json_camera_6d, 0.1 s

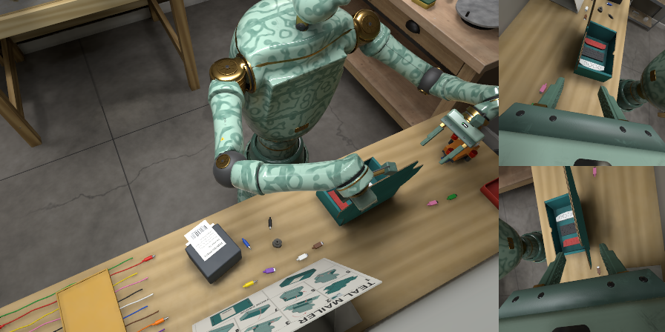R 280 72 901, 36 25 90, 48 77 -41, 64. L 549 -44 1034, -61 66 44, -53 -75 39, 64. Base. Camera 1027, -2 -54 -84
{"right": {"position": [0.280, 0.072, 0.901], "rotation": [0.798, -0.582, -0.153, 0.485, 0.772, -0.411], "gripper": 0.064}, "left": {"position": [0.549, -0.044, 1.034], "rotation": [-0.585, -0.004, -0.811, -0.533, -0.751, 0.389], "gripper": 0.064}, "base": [0.000, 0.000, 0.000]}

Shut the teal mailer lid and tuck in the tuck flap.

{"right": {"position": [0.317, 0.055, 0.912], "rotation": [0.797, -0.584, -0.154, 0.484, 0.770, -0.416], "gripper": 0.064}, "left": {"position": [0.549, -0.005, 1.007], "rotation": [-0.555, -0.118, -0.823, -0.491, -0.753, 0.438], "gripper": 0.064}, "base": [0.000, 0.000, 0.000]}
